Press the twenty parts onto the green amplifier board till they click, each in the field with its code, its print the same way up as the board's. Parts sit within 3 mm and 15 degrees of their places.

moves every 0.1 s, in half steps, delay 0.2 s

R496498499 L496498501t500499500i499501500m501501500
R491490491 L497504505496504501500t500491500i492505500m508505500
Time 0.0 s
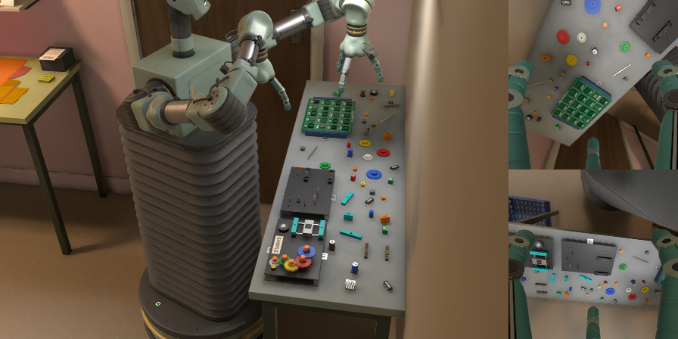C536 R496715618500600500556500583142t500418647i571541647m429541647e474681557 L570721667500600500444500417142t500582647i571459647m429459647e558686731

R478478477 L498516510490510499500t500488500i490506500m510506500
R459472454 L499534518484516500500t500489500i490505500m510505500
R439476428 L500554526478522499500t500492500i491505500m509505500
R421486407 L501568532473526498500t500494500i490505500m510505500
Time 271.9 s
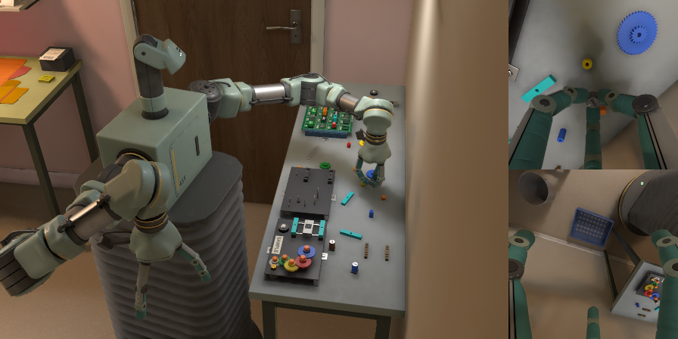C536 R449712448500600500538500592142t500418647i571541647m429541647e389689440 L580780613500600500559500580012t500514646i512493646m488493646e535729666

L451484643502412502500
L451484649504408502500
L451484649504406502500
L449484649504406502500
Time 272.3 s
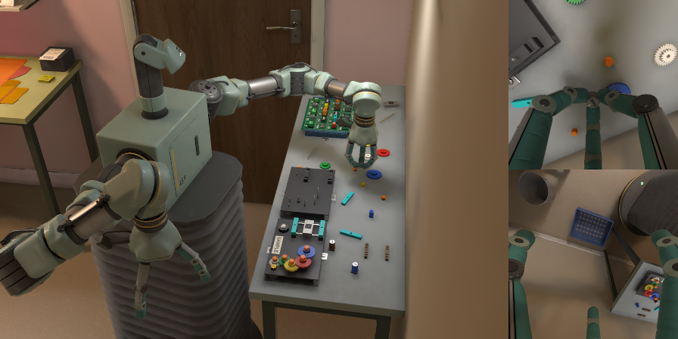C536 R449712449500600500538500592142t500418647i571541647m429541647e389689440 L574777634499600501518499598012t500514646i512493646m488493646e526727680

L449484649506406502500
L449484651506406502500
L449484649506406502500
L449484649506406500500
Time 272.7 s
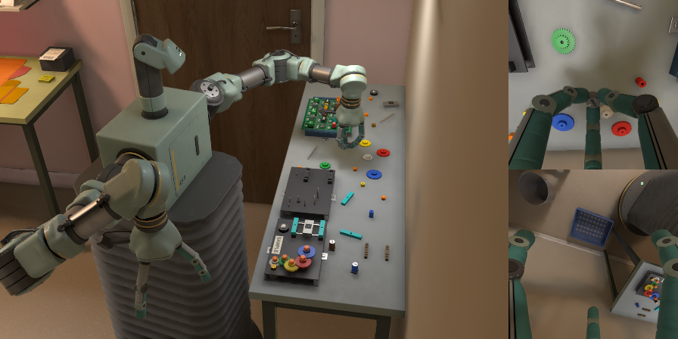C536 R449712449500600500538500592142t500418647i571541647m429541647e389689440 L565775659497600502465497594012t500514646i512493646m488493646e511723696

L449484649508408498500
L451484641508412498500
L456490630506418498500
L463504606506428498500
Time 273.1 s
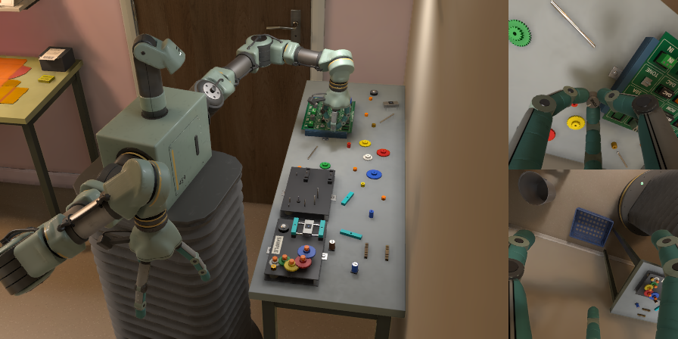C536 R449712449500600500538500592142t500418647i571541647m429541647e389689440 L557773683495600504423494563012t500514646i512493646m488493646e497713706

L473520581504440498500
L483532549504458500500
L491536523502474500500
L496528508
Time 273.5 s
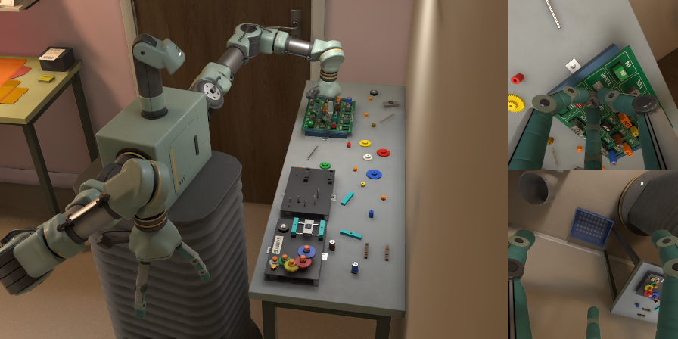C536 R449712449500600500538500592142t500418647i571541647m429541647e389688440 L552774700494600504404493527012t500514646i512493646m488493646e487705710

hold
hold
hold
hold
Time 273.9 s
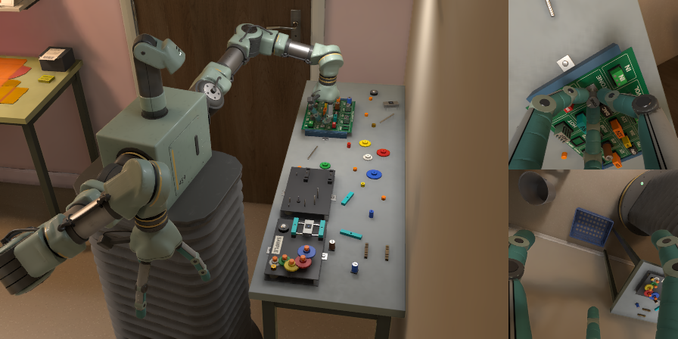C536 R449712449500600500538500592142t500418647i571541647m429541647e389688440 L551779702493600505402492519012t500514646i512493646m488493646e487705710

hold
hold
L498496498
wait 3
L496502498500500498500
L496506498502500496500
L496508500
L496506500
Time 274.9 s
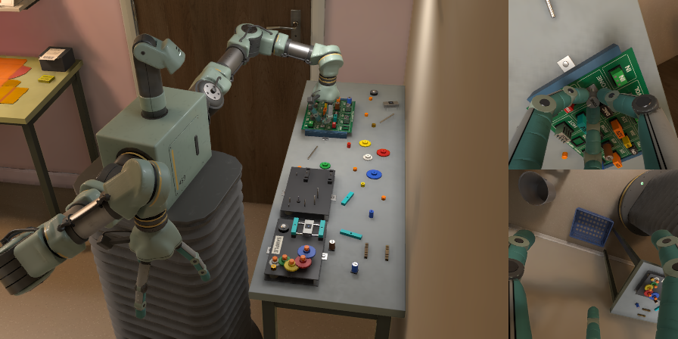C536 R449712449500600500538500592142t500418647i571541647m429541647e389688440 L551779702493600505402493519012t500514646i512493646m488493646e487705710

L498506500
L498506500
L498506500
L498506500
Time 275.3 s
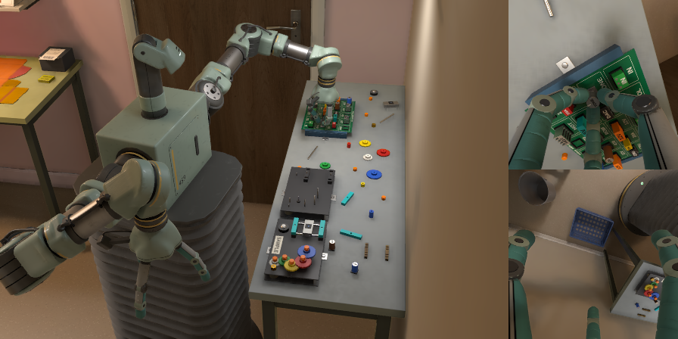C536 R449712449500600500538500592142t500418647i571541647m429541647e389688440 L551780702495600506402494519012t500514646i512493646m488493646e487705710

hold
hold
hold
hold
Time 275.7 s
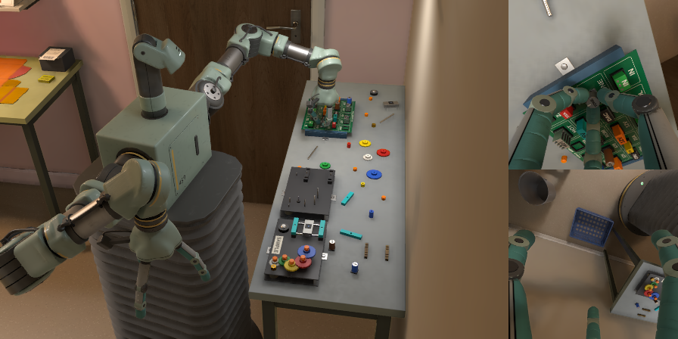C536 R449712449500600500538500592142t500418647i571541647m429541647e389688440 L551782702495600506402494519012t500514646i512493646m488493646e487705710

L498500500
L498502500t500497499i496503499m504503498
Lt500499499i499501499m501501499
Lt500501500i501500500m499500500
Lt500502500i502499500m498499500
Lt500502500i502498500m498499500
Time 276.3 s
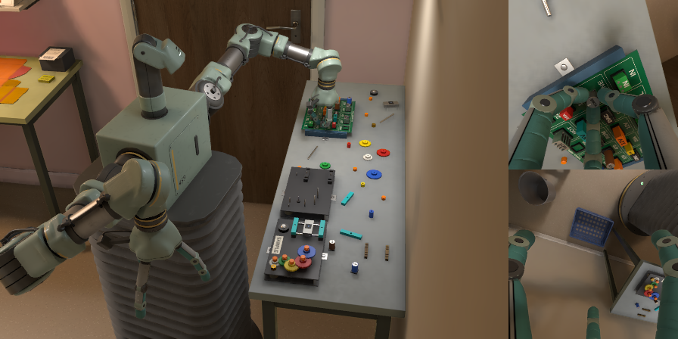C536 R449712449500600500538500592142t500418647i571541647m429541647e389688440 L551782702495600506402494519013t500515646i513493646m488493646e487705710

hold
Li501499500m498499500
Lt500501500m498499500
L498496500t500501500i501500500
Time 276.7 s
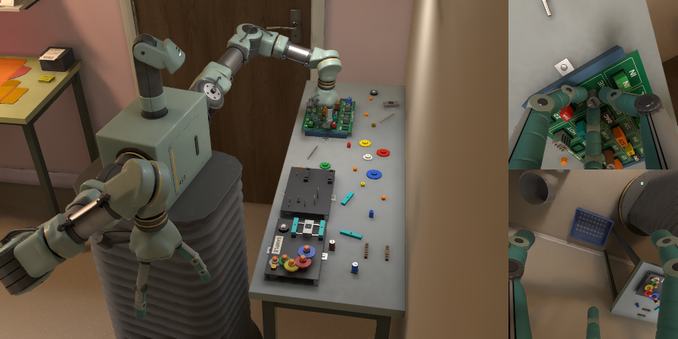C536 R449712449500600500538500592142t500418647i571541647m429541647e389688440 L551782702495600506402494519018t500517646i515491646m486492646e487705710

L498488500
L498478500i500500501m501500500
L498472500t500496499i495502498m505502498
L496470500t500497500i498501500m502501500
L496476500498500498500t500496500i496502500m503502500
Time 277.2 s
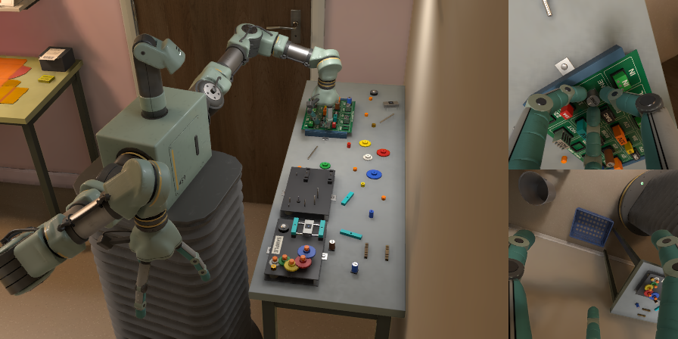C536 R449712449500600500538500592142t500418647i571541647m429541647e389688440 L551781702495600506402494519020t500518646i516491647m485491646e487704710

L498482500496500498500t500497501m502501501
L498490500496500496500t500496501i497502501m503502501
L498494500496500496500t500496500i496503500m503502500
L496496500496500496500t500495500i496503500m504502500
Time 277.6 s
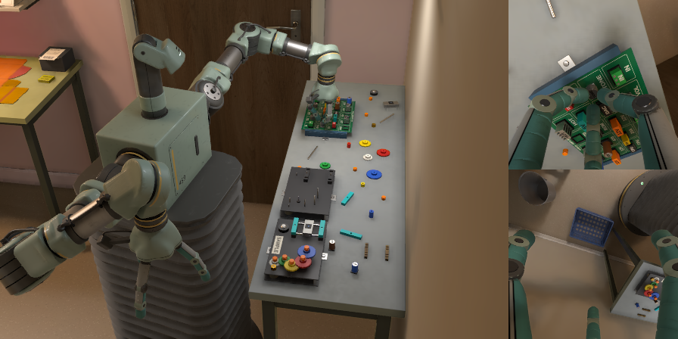C536 R449712449500600500538500592142t500418647i571541647m429541647e389688440 L551777702496600504402495519012t500513646i512493647m488493646e485703710

L496498500494500496500t500495500i495503500m504503500
L496500500494500496500t500495500i495503500m504502500
L496502500496500496500t500496500i495502500m504503500
L498506500496500496500t500498499i497502498m502501499
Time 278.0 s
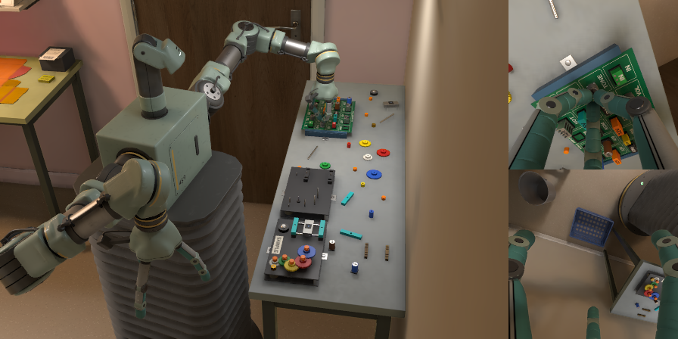C536 R449712449500600500538500592142t500418647i571541647m429541647e389688440 L551777702498600502402497519003t500508647i508496647m491495647e484703711

L498508500t500495497i493504496m506503497
L498512500t500494497m506504496
L498516500
L498520500
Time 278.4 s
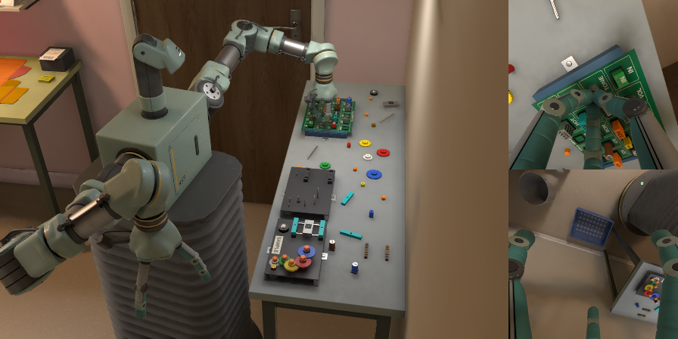C536 R449712449500600500538500592142t500418647i571541647m429541647e389688440 L551778702500600500402500520000t500507647i506496647m493496647e483702711

L498526502t500493497i492505496m507504496
L498530502t500492496i491505495m508504496
L498534502i492505496
hold
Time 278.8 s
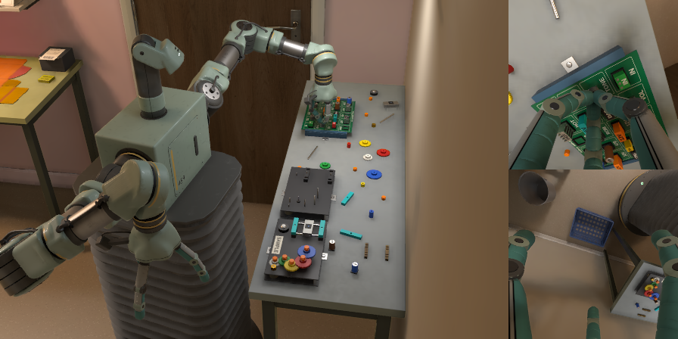C536 R448712448500600500538500592142t500418647i571541647m429541647e389688440 L551779702501600500402501519000t500507647i505497646m493497646e483702711

hold
hold
L498514502
L498492502
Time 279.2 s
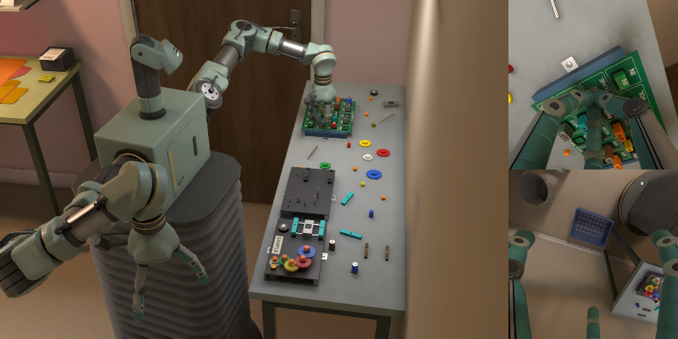C536 R448712448500600500538500592142t500418647i571541647m429541647e389688439 L551779702502600500402502519000t500508647i505497646m493497646e483703711

L498466500500504504500t500497498i497502498m504501498e494498502
L498444492500508502500t500506499i506497500m495497500e492494502
L499438456500516500500t500513500i511494500m490494500e500500500
L497452414502522500500t500512500i511494500m490494500
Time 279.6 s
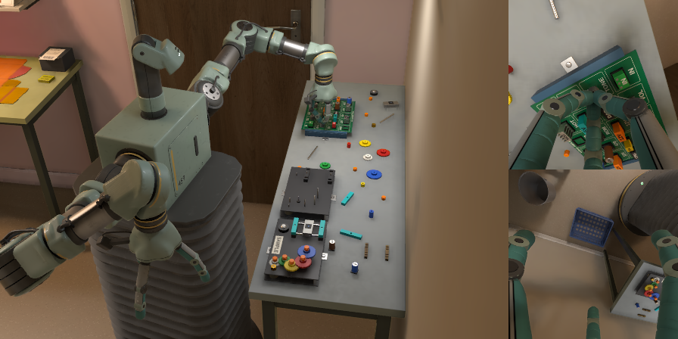C536 R449712449500600500538500592142t500418647i571541647m429541647e389688440 L551777702500600500402500520000t500507647i506496647m493496647e483702711

L499472378502526500500
L502488362500528500500
L503496356500530500500
L503500356498530500500
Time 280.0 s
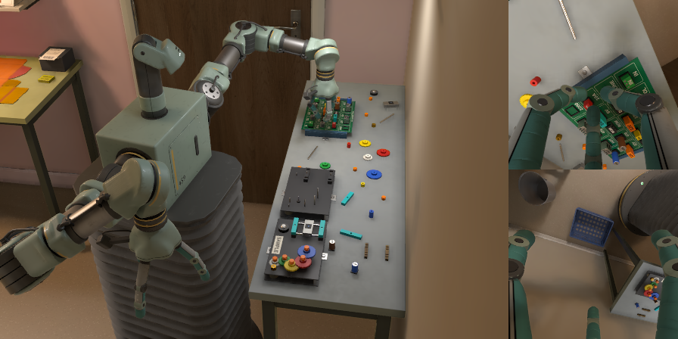C536 R448712449500600500538500592142t500418647i571541647m429541647e389688440 L551770691500600501405500530022t500519647i516491647m484491646e484703711

L501500356500530500500
L501500356498530500500
L501498356500530500500
L503498356498530500500
